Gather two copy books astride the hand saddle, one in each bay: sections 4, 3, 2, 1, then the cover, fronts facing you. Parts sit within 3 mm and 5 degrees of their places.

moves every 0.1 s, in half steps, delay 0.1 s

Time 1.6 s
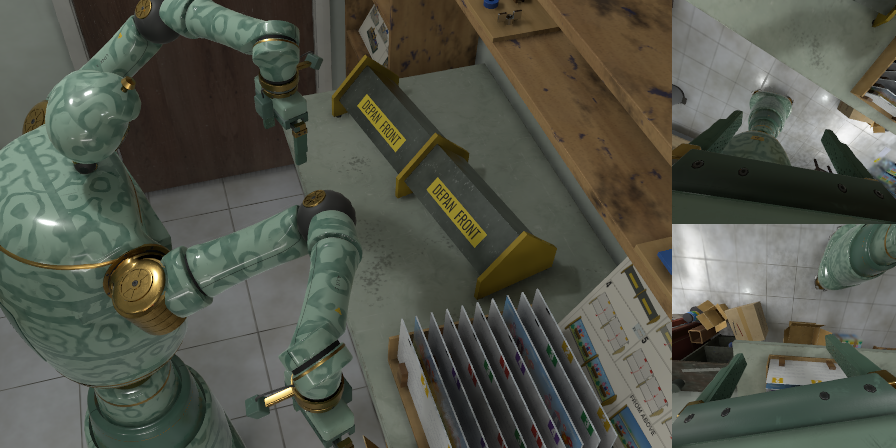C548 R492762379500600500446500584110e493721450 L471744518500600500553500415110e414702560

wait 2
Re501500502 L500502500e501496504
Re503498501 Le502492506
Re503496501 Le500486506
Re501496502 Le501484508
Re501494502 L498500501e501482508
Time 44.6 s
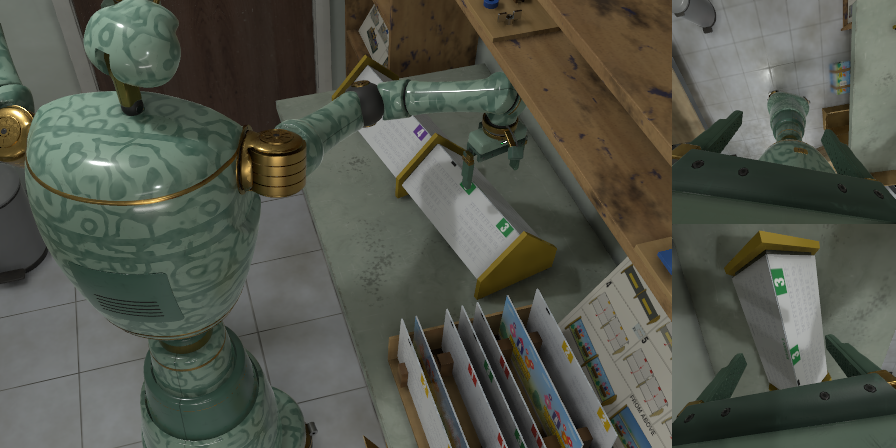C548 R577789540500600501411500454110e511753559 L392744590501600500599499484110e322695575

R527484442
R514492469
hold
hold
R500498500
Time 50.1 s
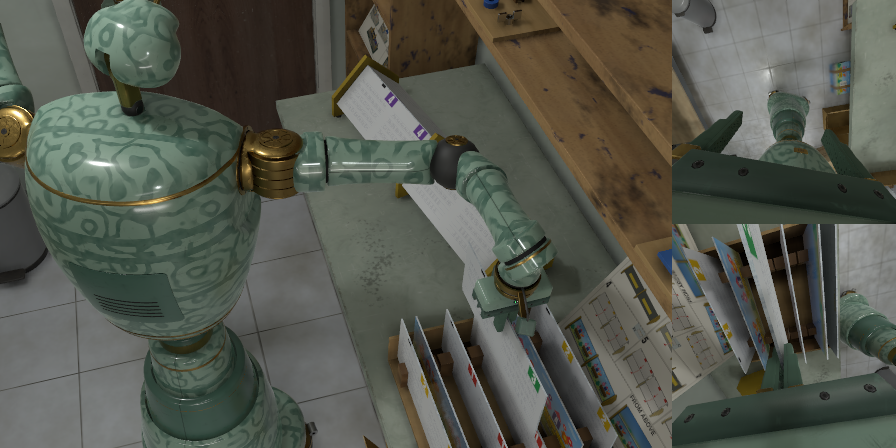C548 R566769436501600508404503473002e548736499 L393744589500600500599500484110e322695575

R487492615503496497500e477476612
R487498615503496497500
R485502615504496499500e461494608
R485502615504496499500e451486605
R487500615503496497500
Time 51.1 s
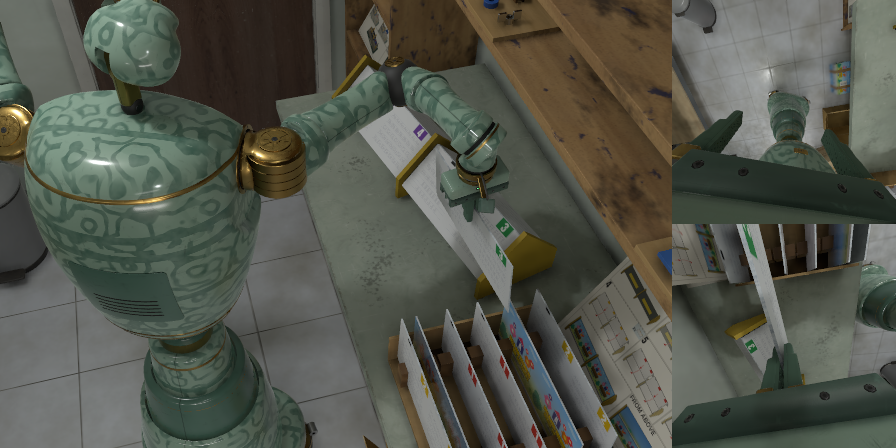C548 R559768496508599511406511467002e524733552 L393744590500600500599500484110e322694575

R487500615e414510560
R487500615503496497500e411508552
R488500612503496497500e412512545
R487500615503496497500e419518534
R487500615503496497500e419520530
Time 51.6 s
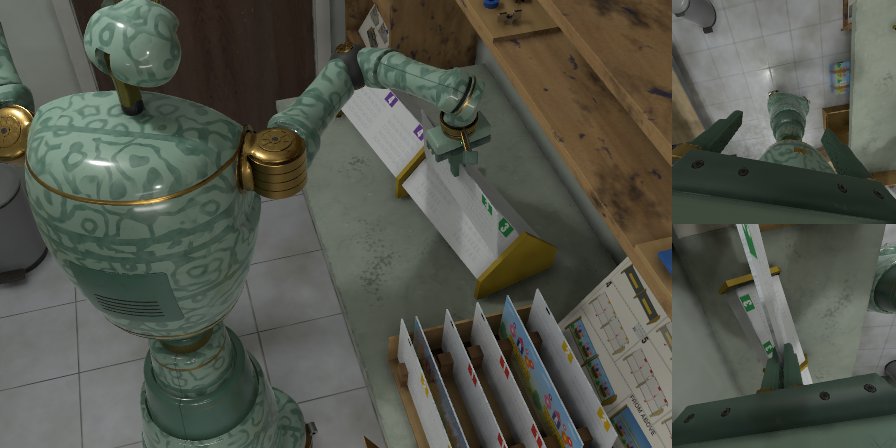C548 R555768527510599513408514463002e501736567 L393744590500600500599500484110e322695575

R489500614502494495500e428522520
R490500616502494495500e433520516
R489500614502496495500e443524509
R489500614502496495500
R489498614503496497500e466528501
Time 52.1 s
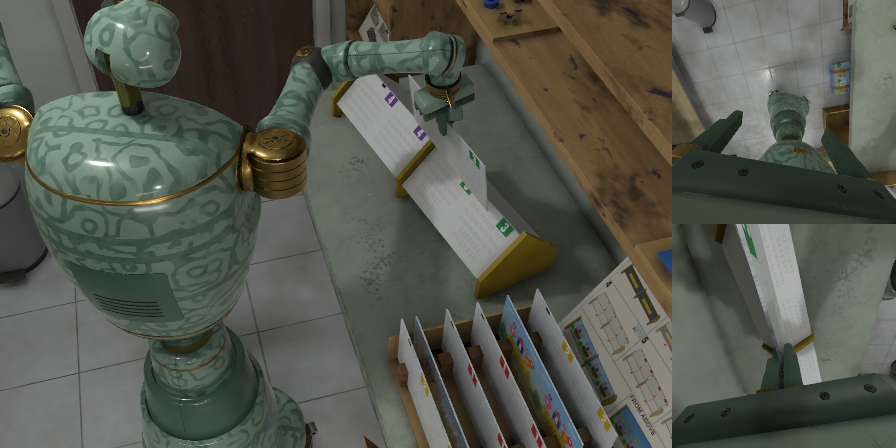C548 R552769558513598515410518460002e482742572 L393744590500600500599500484110e322695575

R491500613503496497500e474522499
R491498613504496494500e484526498
R490498616504496494500
R489500614502496495500e505522496
R490500607503494497500e509510496
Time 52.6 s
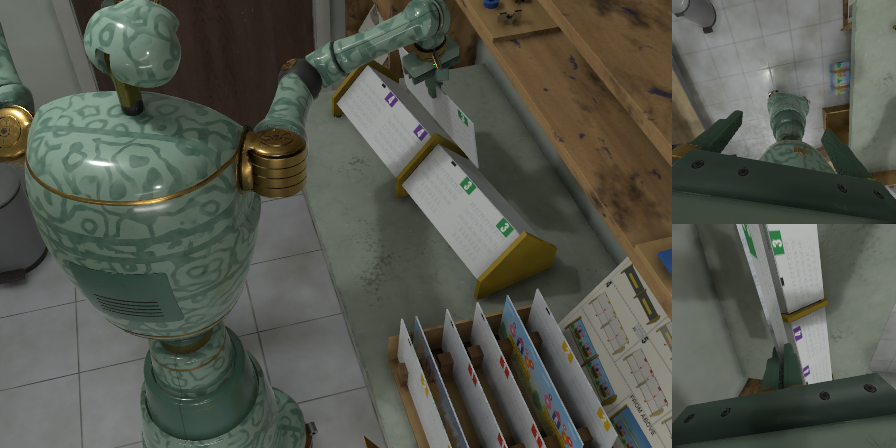C548 R548769588516597517412521457002e477750572 L393744590500600500599500484110e322695575

R491500592505496496500e516508496
R494498571505498496500
R498500537
hold
hold
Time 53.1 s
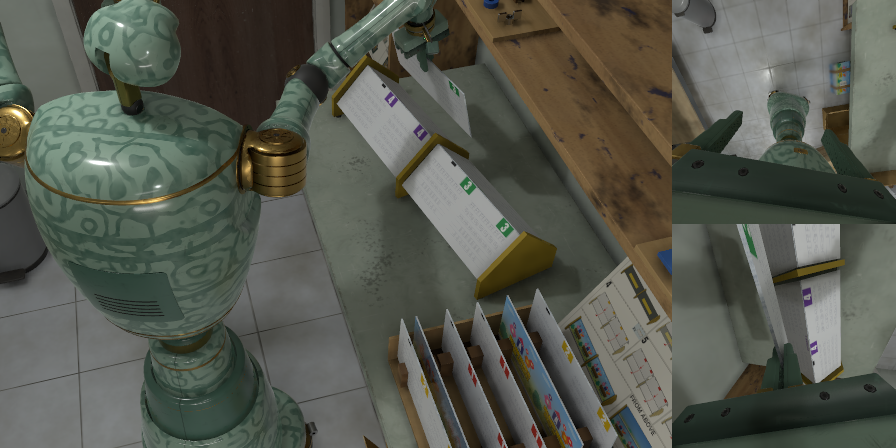C548 R545770610517597518414524455002e480752571 L393744590501600500599500484110e322695575

hold
R490498519500500500509
R476500542
R464502561499498503500
R459504570
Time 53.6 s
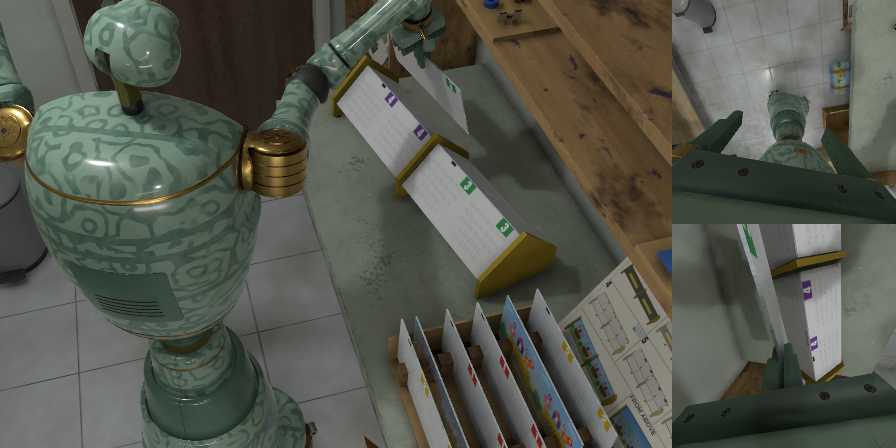C548 R543770614517597518414524455003e480752571 L393744590500600500599500484110e322695575

R466514561
R475528540503500501500
R483540517500500504500
R486542501498500507500
R484534491498500507500
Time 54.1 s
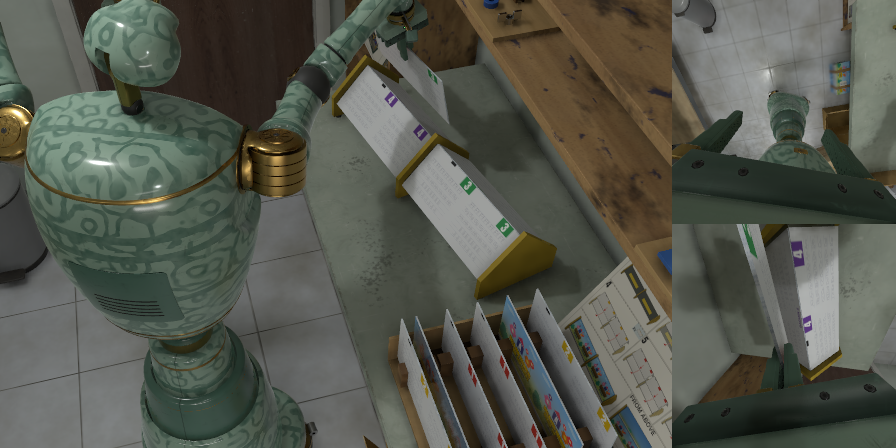C548 R534776627515597517414521454003e481753571 L393744590501600500599500484110e322695575

R478520487498500505500
R473508485
R470504484
R470504484499500503500
R473506485497500503500
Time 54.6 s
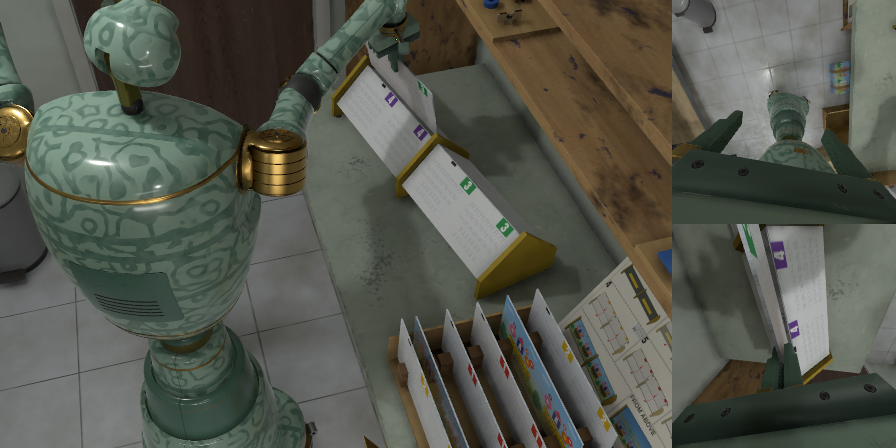C548 R528782624511598516413517454003e475758570 L393744590500600500599500484110e322695575

R480510488495500509509
R490514495491498514500
R509514505491500516500
R523520510492500518500
R530520512
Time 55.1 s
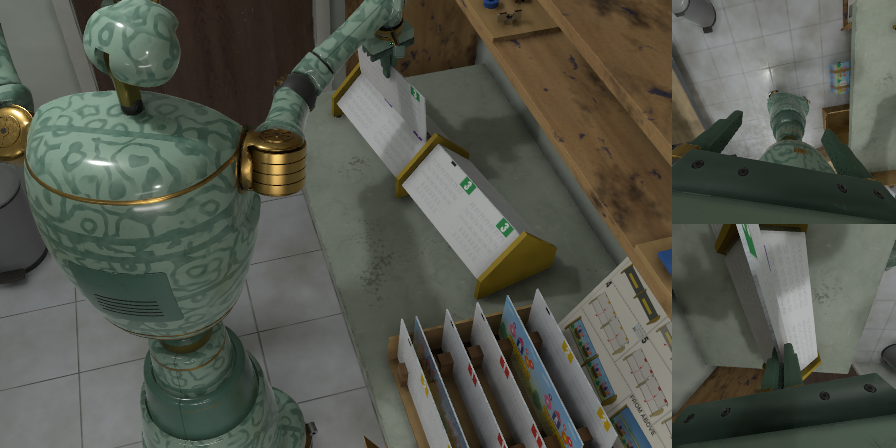C548 R525785622503599511412507453003e475756570 L392744590501600500599499484110e322695575

R530524512501500502509
R526536511502500495509
R521548509502500495509
R516558507501500497509
R515562505503500497509
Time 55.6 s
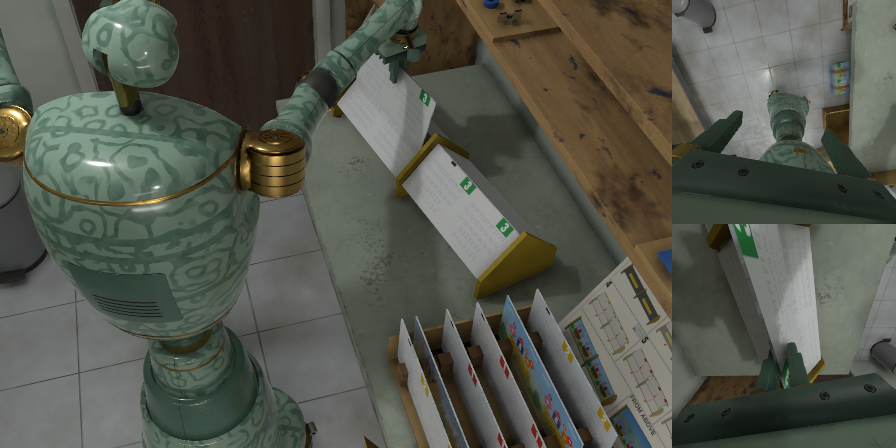C548 R530791624494600507412498453014e486754569 L392744589501600500599499484110e322695575

R512554504504500494509
R512544502505500491509
R510528503505500491509
R507512502503500492509
R507506502502500493509
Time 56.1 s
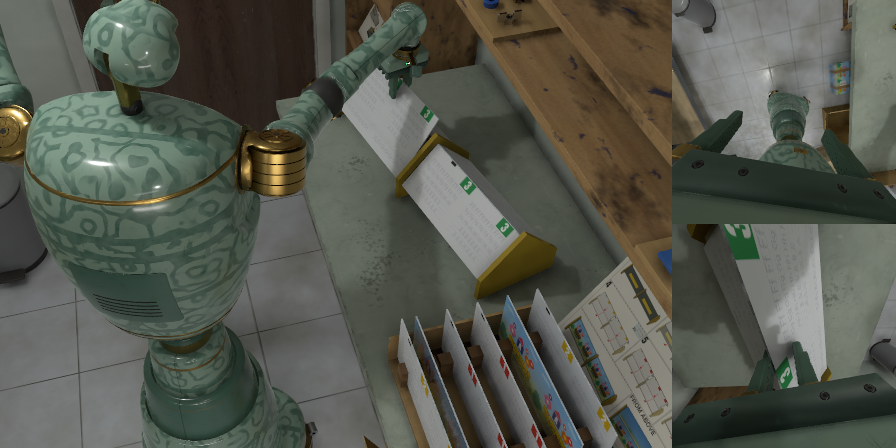C548 R531802625493599507412497453025e488758568 L392744590501600500599499484110e322695575

R504504500502500495500
hold
R502498499
R504494500
R504490500
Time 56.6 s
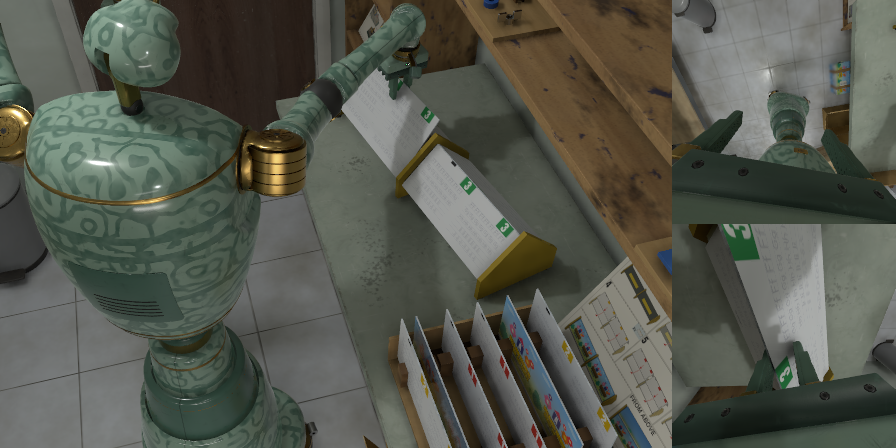C548 R531802625494600507412498453026e487759568 L392744590501600500599499484110e322695575

R504488500
R502490499
R500490500501500497508
R500490500
R500490500
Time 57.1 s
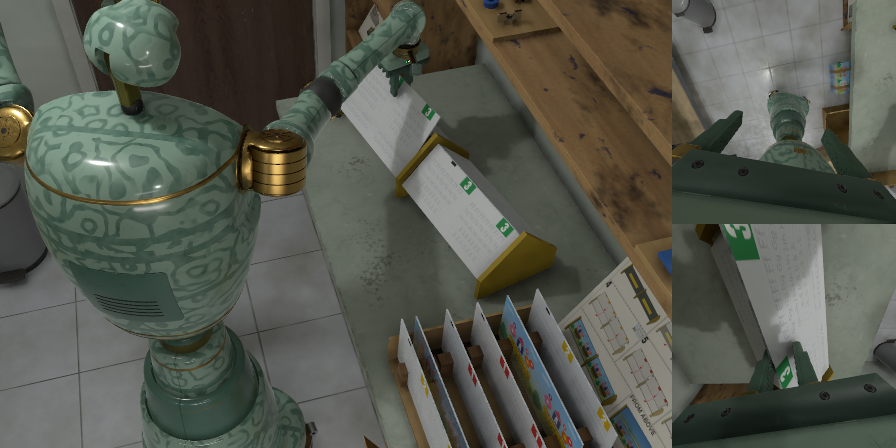C548 R531800625495600508412499453025e487758568 L393744590501600500599500484110e322695575

R500490500500500500508
R500490500
R502488499502500499508
R501488497
R499486498499500498508
